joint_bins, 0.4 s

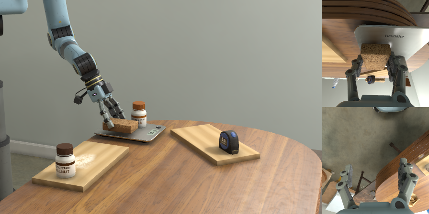R joints 29 0 86 0 -115 0, 515 -241 400, 0 0 -100, 0 100 0, 104. L joints -14 10 101 -13 -66 51, 367 377 229, 37 35 -86, -68 73 0, 60. Torso joints 706. Camera 2042 -255 828, -86 42 -29, 43 90 1

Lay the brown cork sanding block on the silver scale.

128 128 128 128 128 128 255 129 127 121 126 133 129 133 128
